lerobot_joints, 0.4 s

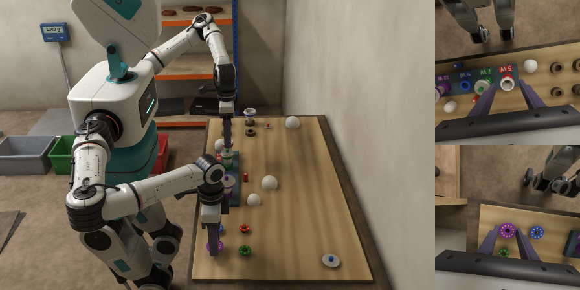R joints 97 76 -99 115 -90 87 -144, 391 -362 50, 1 0 -100, -6 100 0, 47. L joints 120 32 -115 114 -69 73 -103, 391 116 107, 0 0 -100, -6 100 0, 66. Torso joints 349. Base. Camera 518 -1183 900, -11 84 -53, 99 10 -4
{"right_j1.pos": 97.1, "right_j2.pos": 75.7, "right_j3.pos": -99.1, "right_j4.pos": 115.3, "right_j5.pos": -89.7, "right_j6.pos": 87.2, "right_j7.pos": -143.9, "right_grip.pos": 37, "left_j1.pos": 120.5, "left_j2.pos": 31.6, "left_j3.pos": -115.1, "left_j4.pos": 113.7, "left_j5.pos": -68.8, "left_j6.pos": 73.1, "left_j7.pos": -103.4, "left_grip.pos": 52, "t1.pos": 349.2, "forward.pos": 0.0, "left.pos": 0.0, "turn_left.pos": 0.0}

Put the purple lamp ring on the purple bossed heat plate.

{"right_j1.pos": 101.2, "right_j2.pos": 68.3, "right_j3.pos": -95.8, "right_j4.pos": 117.3, "right_j5.pos": -84.4, "right_j6.pos": 92.3, "right_j7.pos": -134.5, "right_grip.pos": 34, "left_j1.pos": 124.8, "left_j2.pos": 41.9, "left_j3.pos": -116.9, "left_j4.pos": 112.2, "left_j5.pos": -67.0, "left_j6.pos": 78.9, "left_j7.pos": -114.5, "left_grip.pos": 52, "t1.pos": 348.3, "forward.pos": -0.2, "left.pos": 0.0, "turn_left.pos": 0.0}
